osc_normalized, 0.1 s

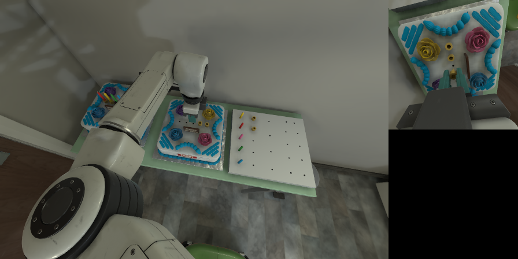R 786 260 104, 0 0 -100, -100 1 0, 18. Base. Head 10 64. Camera 503 206 579, 43 8 -90, 17 -99 0

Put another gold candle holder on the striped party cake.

[0.001, 0.001, -0.036, 0.000, 0.000, 0.000, 0.65, 0.000, 0.000, 0.000, 0.000, 0.000]
